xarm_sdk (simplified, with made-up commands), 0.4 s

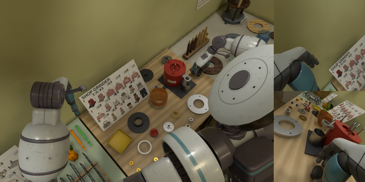R 607 -355 51, 0 -1 -100, 8 100 -1, 50, tips 22 23 153, 34 93 155, 9 93 155. L 517 480 509, 0 0 -100, -100 0 0, 119, tips 21 14 152, 30 -130 154, 6 -130 154. Base. Camera -4 361 1208, 51 -18 -85, -45 -89 -9
right.set_servo_cartesian([607.4, -354.5, 51.1, -179.7, 0.0, 175.2])
right.set_gripper_position(358)
right.move_thumb(21.5, 22.8, 153.4)
right.move_index(33.7, 93.3, 154.5)
right.move_middle(8.8, 93.3, 154.6)
left.set_servo_cartesian([517.1, 479.6, 509.5, 180.0, -0.1, -90.0])
left.set_gripper_position(850)
left.move_thumb(21.4, 13.5, 151.9)
left.move_index(29.9, -129.6, 153.6)
left.move_middle(5.7, -130.1, 154.5)
base.move(0.0, 0.0, 0.0)

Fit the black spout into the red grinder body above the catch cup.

right.set_servo_cartesian([608.3, -353.9, 45.1, -179.7, 0.2, 175.2])
right.set_gripper_position(325)
right.move_thumb(21.5, 26.8, 153.4)
right.move_index(33.6, 90.3, 154.5)
right.move_middle(8.8, 89.3, 154.6)
left.set_servo_cartesian([517.3, 479.6, 509.2, 180.0, -0.1, -90.0])
base.move(0.1, 0.0, 0.0)
